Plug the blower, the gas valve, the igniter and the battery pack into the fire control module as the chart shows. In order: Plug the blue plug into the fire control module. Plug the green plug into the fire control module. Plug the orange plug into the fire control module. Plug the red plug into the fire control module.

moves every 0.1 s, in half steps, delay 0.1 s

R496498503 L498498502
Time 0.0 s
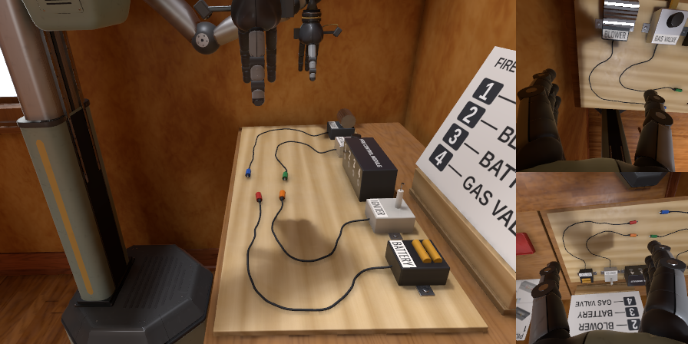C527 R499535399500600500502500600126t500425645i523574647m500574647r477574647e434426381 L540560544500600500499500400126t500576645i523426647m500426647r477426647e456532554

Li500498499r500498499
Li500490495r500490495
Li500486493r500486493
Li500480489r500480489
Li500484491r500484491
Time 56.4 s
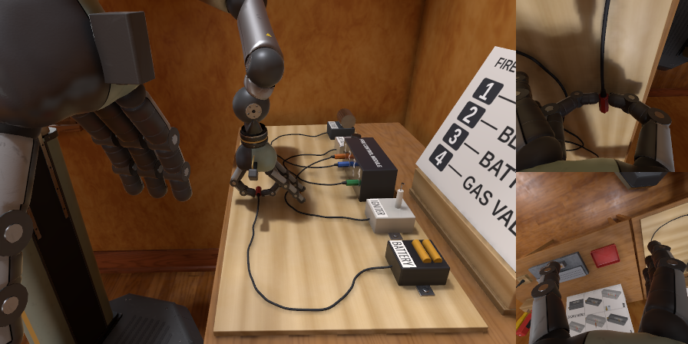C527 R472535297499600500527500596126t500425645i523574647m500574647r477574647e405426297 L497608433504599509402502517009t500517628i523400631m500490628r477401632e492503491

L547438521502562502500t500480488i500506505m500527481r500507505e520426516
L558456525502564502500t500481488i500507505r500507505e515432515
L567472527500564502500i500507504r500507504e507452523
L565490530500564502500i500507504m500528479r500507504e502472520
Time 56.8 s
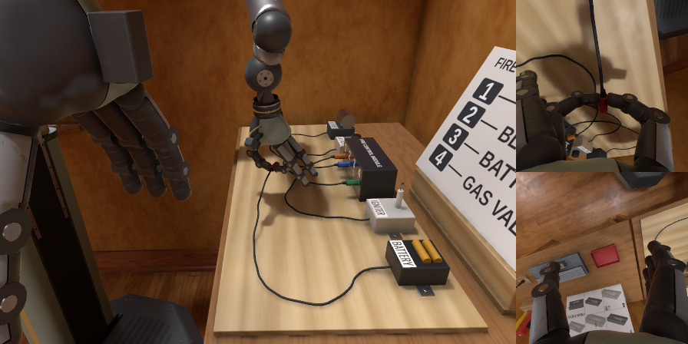C527 R472535297500600500527500596126t500425645i523574647m500574647r477574647e405426297 L509594437508599507423502563007t500515628i523408638m500490629r477409639e496487497

L567498527500564502500i500507504r500505503e499486516
L567504527502566500500i500507504r500506503e498498511
L568512525500564500500i500507504e500496502
L570522524500564500500t500481487i500506503
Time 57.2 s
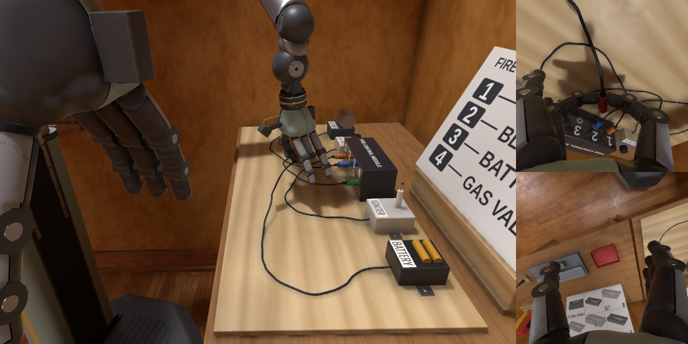C527 R472535297500600500527500596126t500425645i523574647m500574647r477574647e405426297 L524594443509600503462501592007t500515628i523416642m500490629r477417643e496484500

L571530520502564500500i500505502r500504502
L564538515502556500500
L553542510500542500500
L534534505500526500500
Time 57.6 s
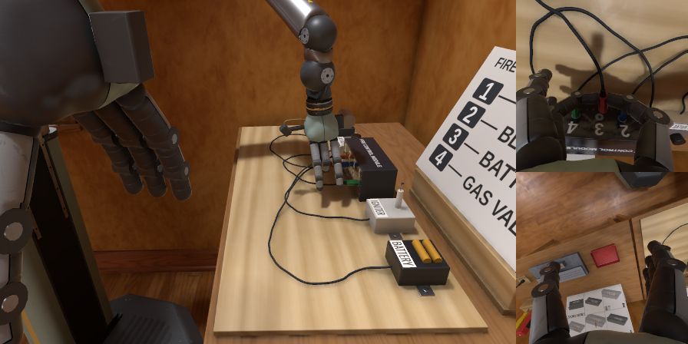C527 R472535297500600500527500596126t500425645i523574647m500574647r477574647e404426297 L539602447509600500504500600007t500515628i523422645m500490629r477421645e497487495

L517520503500510498500
hold
L498502502
hold
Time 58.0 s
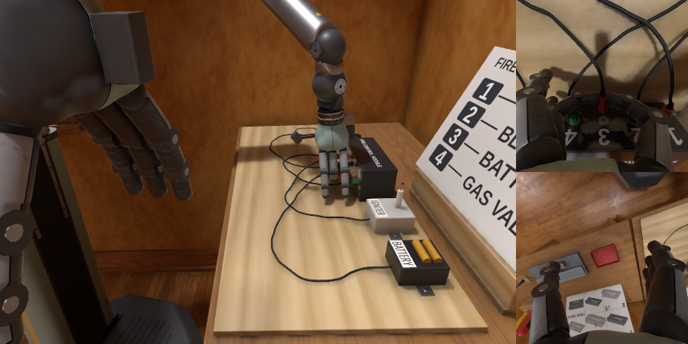C527 R472535297500600500527500596126t500425645i523574647m500574647r477574647e404426297 L543606447509600499512500599007t500515628i523423645m500490629r477422645e497488493

hold
L509496502500504498500
L519496502500506498500
L519496502t500481486m500528480r500501500
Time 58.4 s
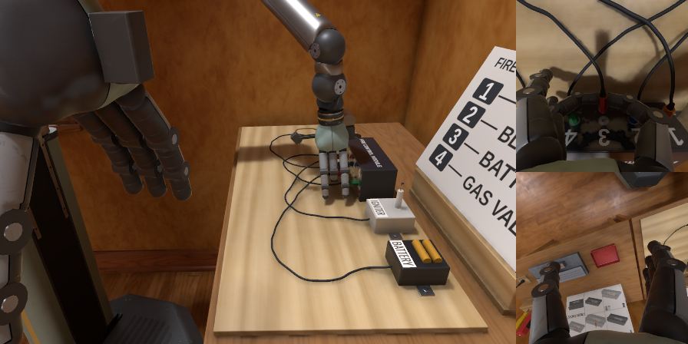C527 R472535297500600500527500596126t500425645i523574647m500574647r477574647e404426297 L545606447510599498514500599007t500515628i523423645m500490629r477422645e497489492

L513498503
L511498502
L508498500
L510498498
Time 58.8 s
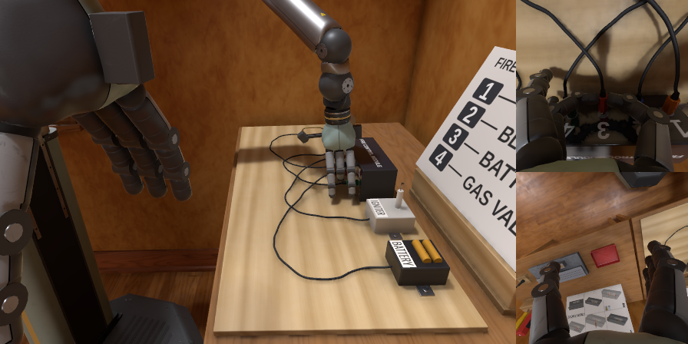C527 R472535297500600500527500596126t500425645i523574647m500574647r477574647e404426297 L548606447510599498514500599007t500515628i523423645m500490629r477423645e497489490

L514496497500500498500
L518494498
L520494498
L524492499
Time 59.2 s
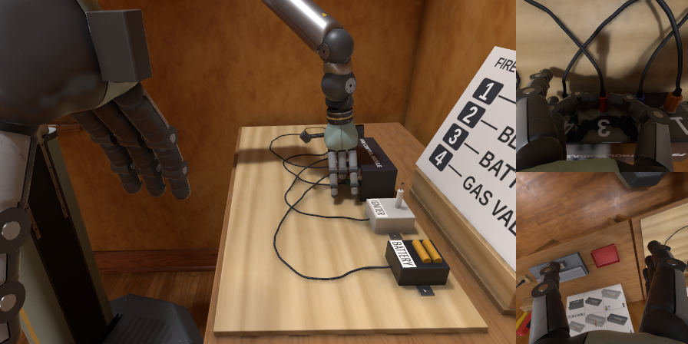C527 R471535297500600500527500596126t500425645i523574647m500574647r477574647e405426297 L549606447510599499514500599007t500515628i523423645m500489629r477423645e497490488

L526492499
L520494500t500482488m500528478
L518492500
L510494500
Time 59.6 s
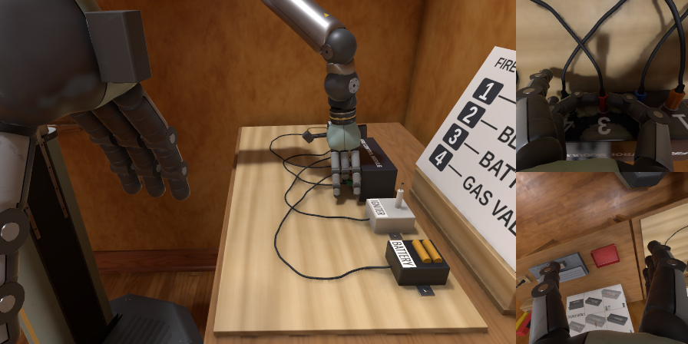C527 R471535297500600500527500596126t500425645i523574647m500574647r477574647e405426297 L550606447510599499515500599007t500514628i523423645m500489629r477423645e497490487

L500498498
L496498499
L493498497
hold
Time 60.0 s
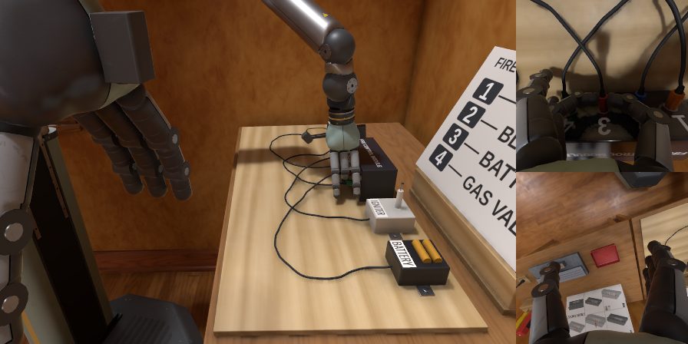C527 R472535297499600500527500596126t500425645i523574647m500574647r477574647e405426297 L550606447511599499514500599007t500515628i523423645m500489629r477423645e497490489

hold
hold
hold
hold
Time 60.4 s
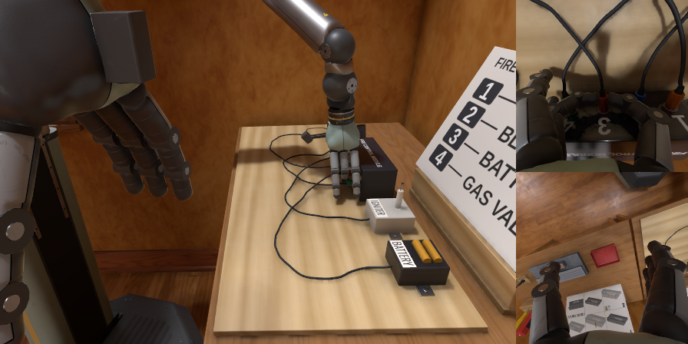C527 R472535297499600500527500596126t500425645i523574647m500574647r477574647e404426297 L550606447511599499514500599007t500515628i523423645m500490629r477423645e497490489

L498498500t500490494m500516490
Lt500501500m500501500
L500498500
L498498502m500500499
L496492503t500500499m500500499
L493482504t500500499m500500499e504484501
